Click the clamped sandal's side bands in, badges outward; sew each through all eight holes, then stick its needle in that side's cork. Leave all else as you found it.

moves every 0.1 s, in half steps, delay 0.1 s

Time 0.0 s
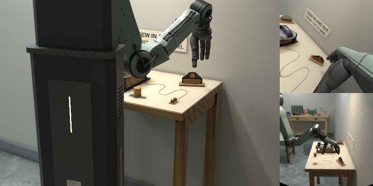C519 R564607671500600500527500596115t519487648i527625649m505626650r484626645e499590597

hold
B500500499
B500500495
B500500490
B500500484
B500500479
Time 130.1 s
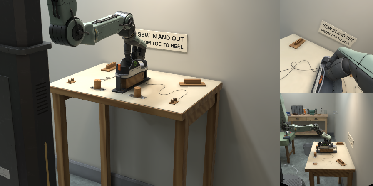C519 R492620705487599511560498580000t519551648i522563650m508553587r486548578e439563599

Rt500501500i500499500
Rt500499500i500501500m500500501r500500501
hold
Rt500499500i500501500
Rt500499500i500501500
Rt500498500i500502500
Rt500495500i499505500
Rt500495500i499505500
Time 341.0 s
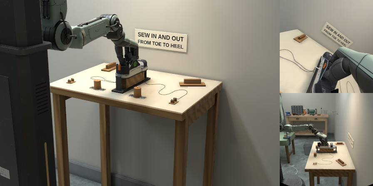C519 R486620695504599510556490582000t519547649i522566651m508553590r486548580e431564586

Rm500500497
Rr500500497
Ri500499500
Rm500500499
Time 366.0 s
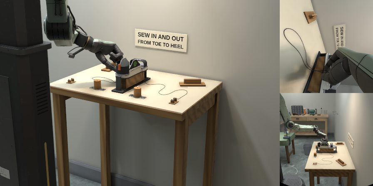C519 R477624701561571465561486578004t519540649i521573650m508553590r486549579e430561613

R496494507500534500500
R497494505500532500500
R498496504497528501500
R498496504497518501500
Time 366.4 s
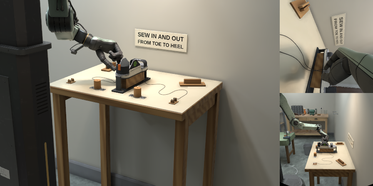C519 R475623702550571451579486560004t519540649i521572650m508553590r486549579e429556628

hold
R500500500
hold
hold
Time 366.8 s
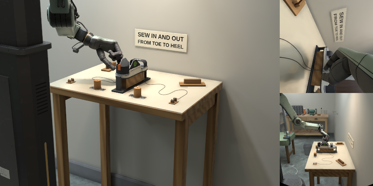C519 R475623702546571446583486553004t519540649i521572650m508553590r486549579e429554633

hold
hold
hold
R501502498500488500500
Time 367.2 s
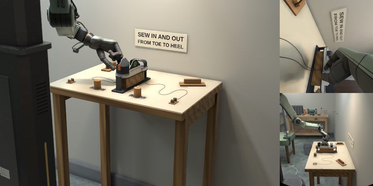C519 R475623702546571446583487554004t519540649i521572650m508553590r486549579e429554633

R502506496502476501500
R501508494502470501500
R501506494501468498500
R503508495501468498500
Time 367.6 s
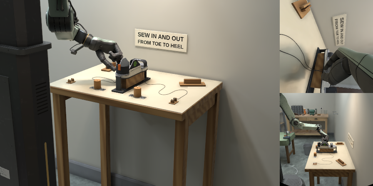C519 R475624702553571454575487565004t519540649i521572650m508553590r486549579e429558624

R503510495500470500500
R507512492500476500500
R509512491500482500500
R511512492500488500500
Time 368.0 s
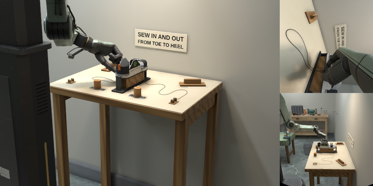C519 R477626702562571467559486580003t519540649i521572650m508553590r486549579e430561612

R511512497
R509512496
R510512494
Ri499502501
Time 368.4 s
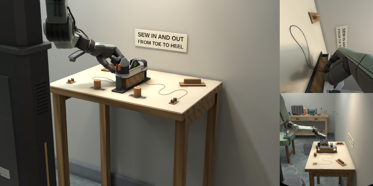C519 R478628701564571470554486583003t519540649i522571650m508553590r486549579e431562609

Ri499503501
Ri499503501
Ri499504501
hold
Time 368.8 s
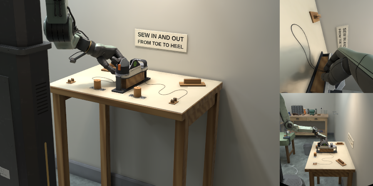C519 R479629701564571471554486583002t519540649i522570650m508553590r486549579e431562608

Ri498505501
hold
Ri498505501
Ri498506501
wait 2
R509500496i498507501
R511502497
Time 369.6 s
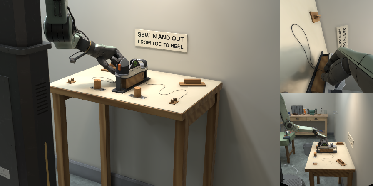C519 R479629701564571471554487583003t519540649i521571650m508553590r486549579e431562608

hold
Ri498508502
Ri498509502
R507500495
Ri498510502
hold
R509500496
Ri497510502
R512500495
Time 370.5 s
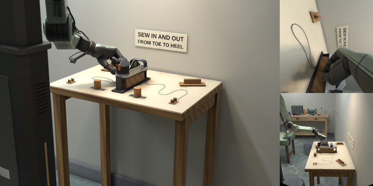C519 R479630701564571471553487584003t519540649i521570649m508553590r486549579e431562608

Ri497511502
Ri497512503
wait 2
Ri497513502
hold
Rt500501500i499505501
Rt500505500i500498501
Ri500497500
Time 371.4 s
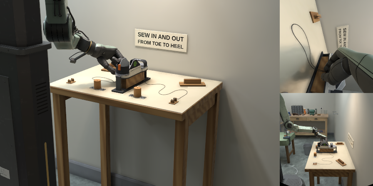C519 R479630701564571471553487584002t519540649i521570650m508553590r486549579e431562608

Rt500505500i500496500
Rt500504500i500495500
Rt500504500
Rt500505500i500496500
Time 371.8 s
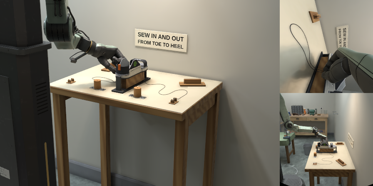C519 R480629701564571471553486584000t520545649i522566650m508553590r486549579e431562608

Rt500505500i501494499
R507502492t500506499i501494498
Rt499507499
Rt499506498i500495498m500500499r500500499
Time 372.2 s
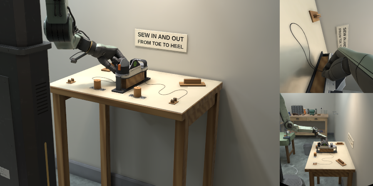C519 R480629701564571471554486583000t520547650i523564651m508553590r486549579e431562608

Rt499507497i500493498m500499496r500500496
hold
Ri501493498m500500496r500500496
Rm500500496r500500497
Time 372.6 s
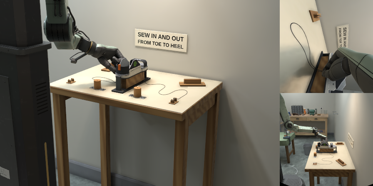C519 R480630701564571470554486583000t520549649i522563651m508552586r486549576e431562608

hold
Rm500500497r500501497
hold
Rm500501498
hold
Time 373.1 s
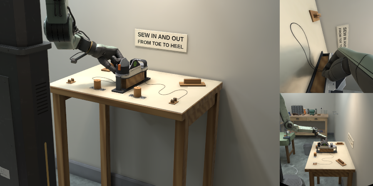C519 R480630701564571470554486583000t521549649i522563650m508552582r486549572e431562609

hold
R496496498
R489492503
R487488507
R486488508t500506498i501495498
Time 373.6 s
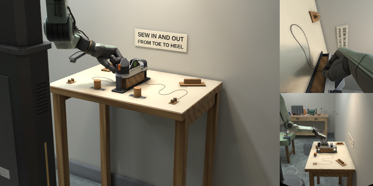C519 R479629701564571470554486583000t520549649i522563650m508553580r486550571e431562609

R487486511m500500501
R490484510r500500501
R492482510
R494482506i501494499
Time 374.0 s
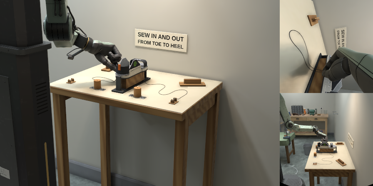C519 R476625703564571470554486583000t520549648i522564650m508553581r486550572e430562610

R496482507m500500501r500500501
R498482508
R498480508
R498480508t499505499
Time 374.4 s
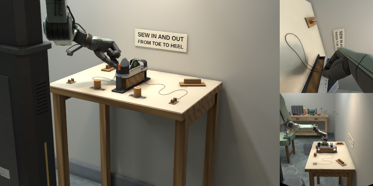C519 R475621705564571470554486583000t520549649i522563651m508553582r486550573e430562611

R499480506
R499482506
R498490504
R499496502
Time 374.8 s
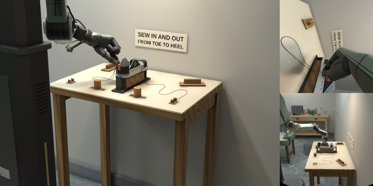C519 R475617706564571470554486583000t520549649i522563651m508553582r486550573e430562611

hold
hold
hold
hold
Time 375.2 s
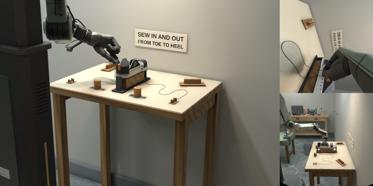C519 R475617706564571470554486583000t520549649i522563651m508553582r486550573e430561612

hold
hold
hold
hold
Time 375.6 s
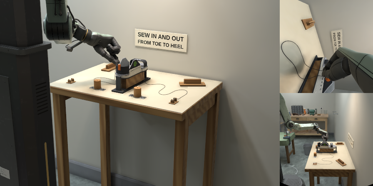C519 R475617706564571470554486583000t520549649i522563651m508553582r486550573e430561612

hold
hold
hold
hold
R498498504
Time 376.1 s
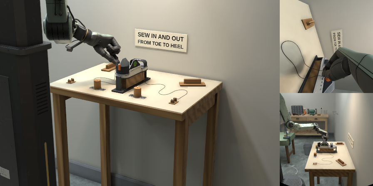C519 R475617706564571470554486583000t520549649i522563651m508553582r486550573e430561612

R497496505
R494496506
R494496506
R494496506
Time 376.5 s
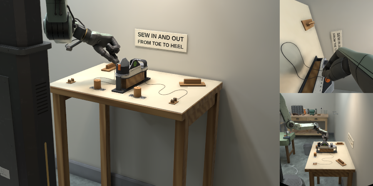C519 R474617707564571470554486583000t520549649i522563651m508553582r486550573e430561613

R495496504
hold
R499500502
hold
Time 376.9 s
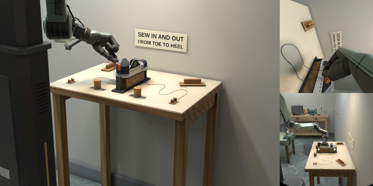C519 R473616708564571470554486583000t520549649i522563651m508553582r486550573e430561613

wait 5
R496504498
R492510498
R489512499
R491512500
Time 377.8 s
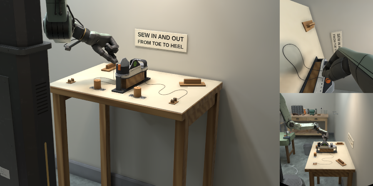C519 R473617708564571470554486583000t520549649i522563651m508553582r486550573e429561614

R491512500
R492512498
R494512499
R494514499
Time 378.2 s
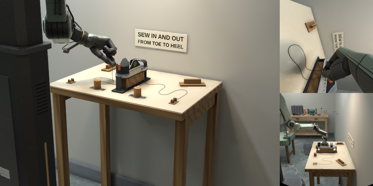C519 R470620708564571470554486583000t520549649i522563651m508553582r486550573e429561614

R495514497
R495514497
R496514498
R497514496
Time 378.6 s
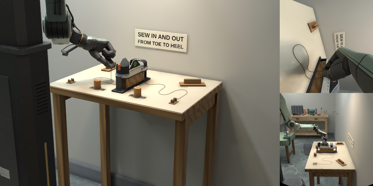C519 R469623707564571470554486583000t520549649i522563651m508553582r486550573e428561615

R497514496
R496512498
R498508499
hold
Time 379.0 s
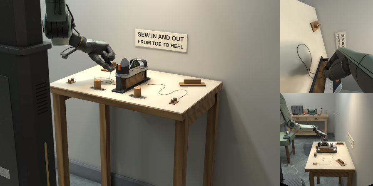C519 R468626706564571470554486583000t520549649i522563651m508553582r486550573e428561615

hold
hold
hold
hold
